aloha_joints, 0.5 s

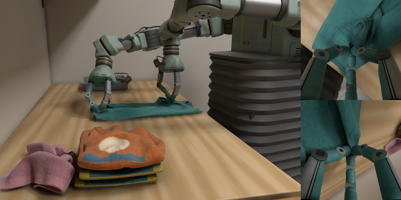R joints 76 28 -81 68 114 -65 2, 660 -76 37, 23 54 -81, 57 60 57, 1, tips 0 -9 144, 8 4 144, -7 3 144. L joints 99 -9 -107 95 -115 101 42, 391 -82 52, 6 21 -97, 88 -47 -4, 2, tips 0 9 143, 7 -5 143, -8 -3 143. Torso joints 261. Base. Camera 819 831 289, -34 -91 -24, -94 35 0
[1.724, -0.152, -1.871, 1.664, -2.013, 1.761, 0.737, 0.01, 0.000, 0.009, 0.143, 0.007, -0.005, 0.143, -0.008, -0.003, 0.143, 1.327, 0.480, -1.416, 1.194, 1.985, -1.138, 0.032, 0.01, 0.000, -0.009, 0.144, 0.008, 0.004, 0.144, -0.007, 0.003, 0.144, 0.261, 0.000, 0.000, 0.000]

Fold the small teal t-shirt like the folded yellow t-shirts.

[1.706, -0.166, -1.887, 1.650, -2.025, 1.752, 0.744, 0.10, 0.000, -0.008, 0.132, -0.016, 0.010, 0.124, 0.016, 0.009, 0.124, 1.311, 0.485, -1.400, 1.183, 2.003, -1.134, -0.003, 0.14, 0.000, 0.011, 0.131, -0.019, -0.011, 0.122, 0.019, -0.011, 0.122, 0.261, 0.000, 0.000, 0.001]
